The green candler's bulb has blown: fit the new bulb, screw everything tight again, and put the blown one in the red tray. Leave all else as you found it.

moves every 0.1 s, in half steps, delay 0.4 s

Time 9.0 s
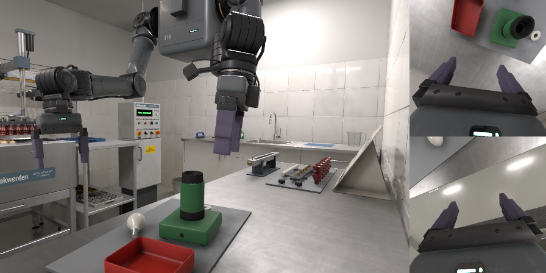C505 R408534406510599494431503428094e427470496 L510518361489599496526507596094e530480450

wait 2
Le485502510
Le476502514
Le476500511
Le478498507
Le476498504
Le477498501
Le477498498
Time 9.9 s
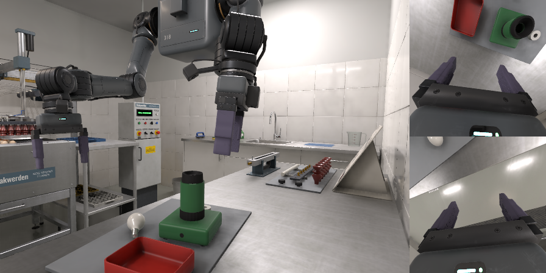C505 R408534406510599494431503428094e427471496 L510518361489599496526507596094e527480451

L500500500e476496497
Le477494494
Le477492491
Le478492488
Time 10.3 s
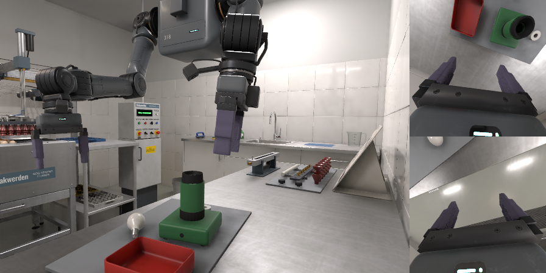C505 R408534406510599494431503428094e427470496 L510518361489599496526507596094e522480452

Le477492487
R498498501 L500500500498500501500e477492487
R489482509494500509500 L493494504489500505500e482498512
R480462523485502517500 L485490510475500509500e491508547
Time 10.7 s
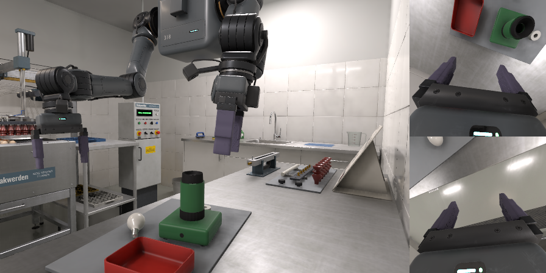C505 R408534406510599494431503428094e427470496 L510518361489599496526507596094e517479451

R467444544477502527500 L478490522461498514500
R458430552472502533500 L472484531452498518500
R458440559473502532500 L467484537453498520500
R459456561477502527500 L465486538456498517500
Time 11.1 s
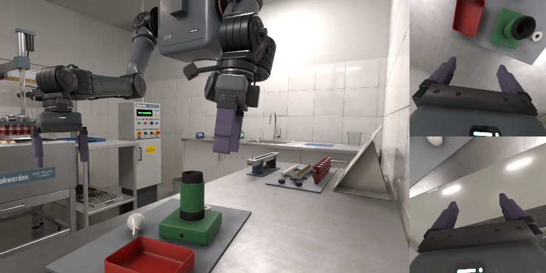C505 R407532406508599492431499428094e427472498 L510517361488599492526511596094e512478451

R457466562478502524500 L461490543459498518500
R453480570480502523500 L455494552457500519500e628472609
R445488580481502522500 L453494556457500519500e570462607
R443492587481500522500 L465494548466498513500e525466587
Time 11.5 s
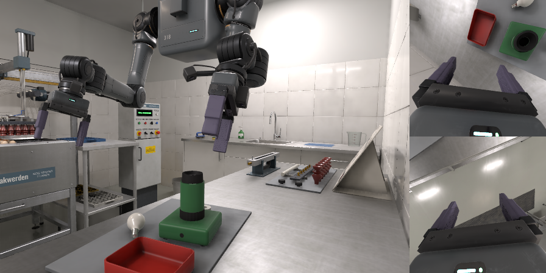C505 R399519417485595473433470432094e420480520 L504514367477589460521544587094e521482473

R442494589480500523500e389428618 L476494533474498508500
R440496591480502523500 L488498518484500506500
R440496593480502523500
R445496590481502522500 L502500499
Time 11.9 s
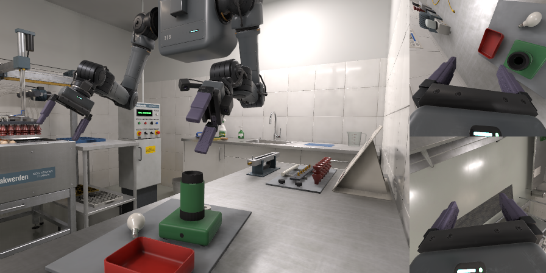C505 R389513433468586459439449440094e405478545 L494512378466568435513572569094e548477497

R447496583483502521500e468438560
R457496562487502516500
R470498542492502513500
R486498522
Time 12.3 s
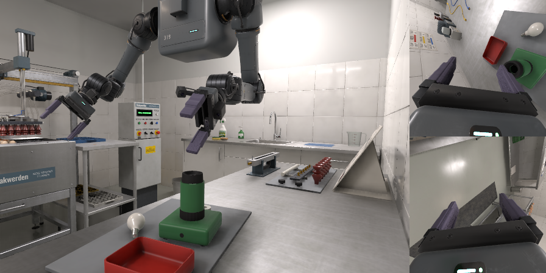C505 R376512453454571447450430450094e382460568 L491511383464558427509580559094e548473505

hold
hold
hold
hold
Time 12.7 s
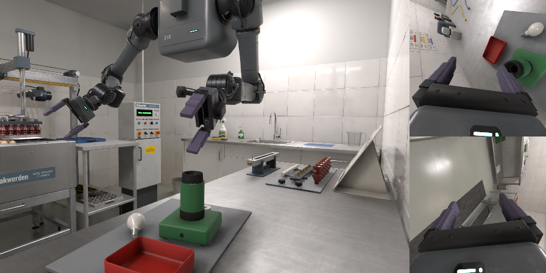C505 R367511467445559441459419458094e378449579 L491511383464558427509580559094e548474505

B501501505
B503502515
B505503527
B508504538
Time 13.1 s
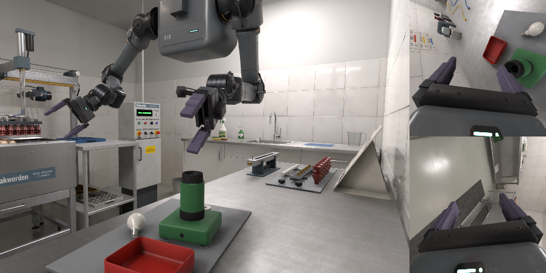C505 R366511468445558441459419458094e377449579 L491511383464558427509580559094e548474505

B510505547
B511506556
B512507563
B513508569
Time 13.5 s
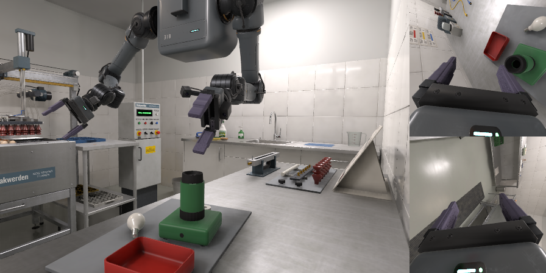C505 R368511462447558438461419457094e375449573 L497511382467558425506580560094e549474506

B514508573
B515509575
B515509577
B515509576
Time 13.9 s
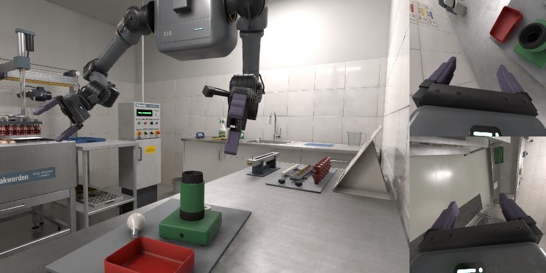C505 R378511437458558430469419451094e366449547 L519511379480558421496580560094e548474511

L500500500 B514508573
B513508568
B512507561
B511506554
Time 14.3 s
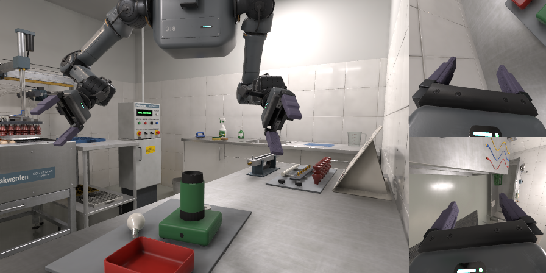C505 R399511405475558423481419445094e361449510 L549511382499558419482580557094e547474517

B509505545
B507504536
B505503525
B503501513
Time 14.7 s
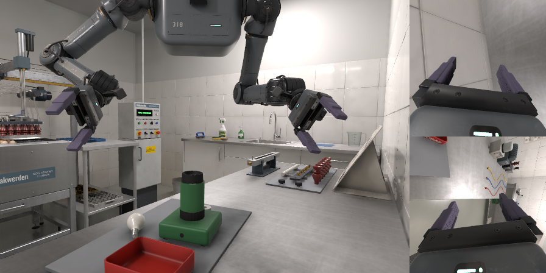C505 R423511382492558419493419442094e364449477 L575511391516558420471580552094e545474523

hold
hold
hold
hold
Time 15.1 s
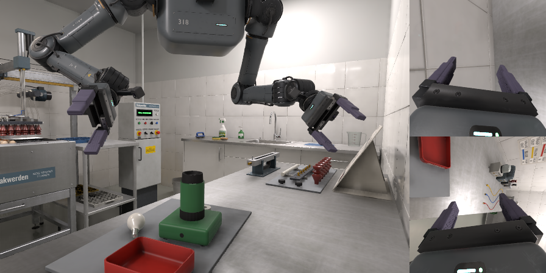C505 R439511371502558419500419442094e369449459 L588511398525558423465580548094e543474525

hold
R523508509512498504500
R548516518524494508500
R573524523534492508500
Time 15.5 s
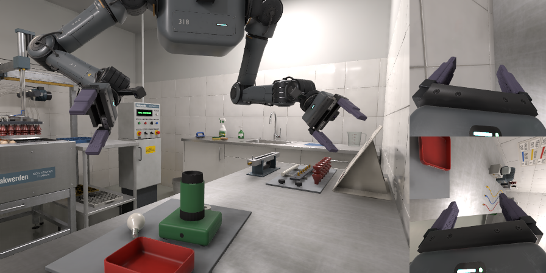C505 R439511371502558419500419442094e369449458 L589511398526558423464580548094e543474525

R588528530543490510500
R589524532543488510500e584582533
R579522531540488509500e617598564
R576526534542488508500
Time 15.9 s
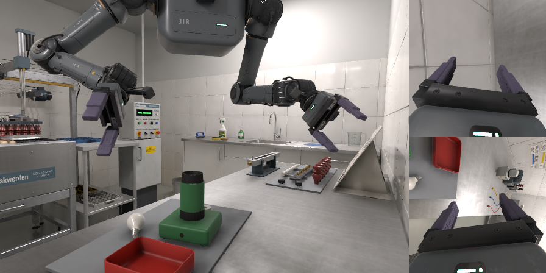C505 R446514374502568427505427432094e372452457 L589511398526558423464580548094e543474525

R580526533543488507500
R587524536545486506500
R589522536544484504500
R587520533541486504500
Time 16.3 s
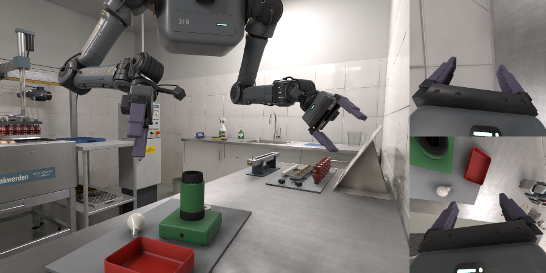C505 R465519380501588452516452414094e390469462 L589511398526558423464580548094e543474525

R570514525534488504500
R548508518524492501500
R524506510513496498500
R508502504
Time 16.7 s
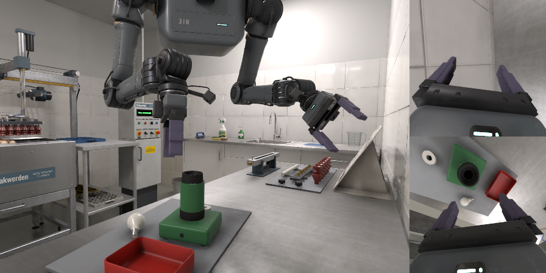C505 R484525388501599484528485405094e424482468 L589511398526558423464580548094e543474525

R501500502501500502500
hold
R502500499
hold
